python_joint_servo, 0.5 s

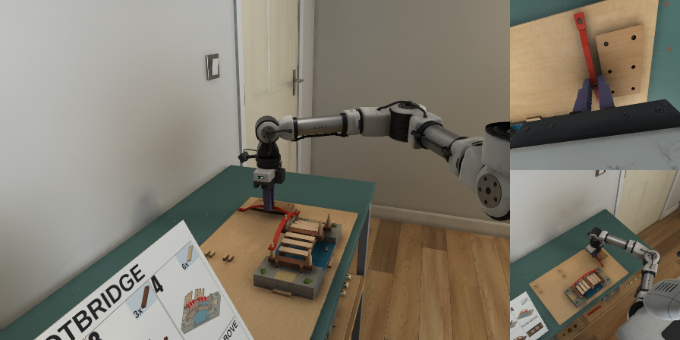R joints 61 97 -94 86 -83 87 23, 784 -183 42, 0 0 -100, 2 -100 0, 13. Torso joints 564. Base. Camera 416 765 529, 37 -86 -35, -92 -39 -3
arm.servo_j([1.071, 1.684, -1.640, 1.499, -1.453, 1.516, 0.405])
arm.gripper.move(0.013)
torso.move(0.564)
base.move(0.000, 0.000, 0.000)

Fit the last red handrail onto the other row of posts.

arm.servo_j([1.113, 1.733, -1.582, 1.616, -1.411, 1.556, 0.296])
arm.gripper.move(0.009)
